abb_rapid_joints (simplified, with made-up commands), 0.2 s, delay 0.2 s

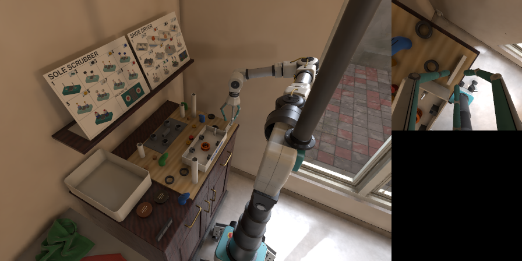R joints 77 97 -94 110 -94 73 14, 329 -482 89, 1 1 -100, -100 2 0, 41, tips 0 -27 199, 23 14 199, -23 13 199. Torso joints 494. Base. Camera 44 551 1019, 33 -64 -69, -89 -46 0
MoveAbsJ [77.4,97.4,-94.2,110.0,-94.4,73.4,14.5], v10, fine, tool0;
g_MoveTo 41.3;
Set_thumb [0.0,-27.3,199.3];
Set_index [23.3,13.8,199.5];
Set_middle [-23.1,13.4,199.2];
Set_torso [493.7];
Set_base [0.0,0.0,0.0];

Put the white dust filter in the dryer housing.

MoveAbsJ [77.6,97.2,-96.0,109.3,-95.1,71.7,14.0], v40, fine, tool0;
g_MoveTo 41.6;
Set_thumb [0.0,-26.7,199.9];
Set_index [23.8,14.3,198.8];
Set_middle [-23.3,13.4,199.1];
Set_torso [494.7];
Set_base [0.0,-0.1,0.0];
